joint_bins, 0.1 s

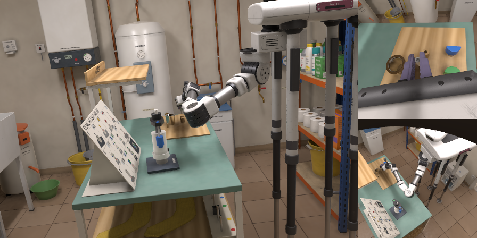R joints -41 71 98 134 140 50 -38, 616 -327 102, 36 -74 -57, -90 -44 0, 11. Torso joints 677. Base. Camera 483 1548 572, 8 -96 -28, -99 -5 -10

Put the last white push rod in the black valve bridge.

121 134 123 132 119 128 129 19 128 128 128 128
